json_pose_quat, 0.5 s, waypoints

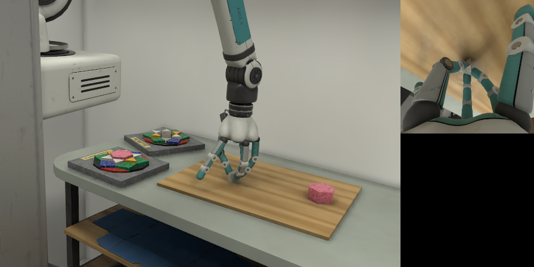R 517 -221 38, -1 0 -100, -21 -98 0, 14, tips 0 -15 146, 106 -35 135, 10 12 146, -9 12 147, -106 -34 135. Base. Camera -445 -509 416, 89 36 -27, 39 -92 7
{"arm": {"position": [0.517, -0.221, 0.038], "rotation": [0.001, 0.994, -0.107, -0.002], "gripper": 0.014, "thumb": [0.000, -0.015, 0.146], "index": [0.106, -0.035, 0.135], "middle": [0.010, 0.012, 0.146], "ring": [-0.009, 0.012, 0.147], "little": [-0.106, -0.034, 0.135]}, "base": [0.000, 0.000, 0.000]}

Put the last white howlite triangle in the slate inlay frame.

{"arm": {"position": [0.537, -0.187, 0.084], "rotation": [0.004, 0.987, -0.164, 0.001], "gripper": 0.000, "thumb": [0.000, -0.003, 0.139], "index": [0.099, -0.032, 0.140], "middle": [0.002, 0.003, 0.140], "ring": [-0.002, 0.004, 0.140], "little": [-0.100, -0.032, 0.140]}}
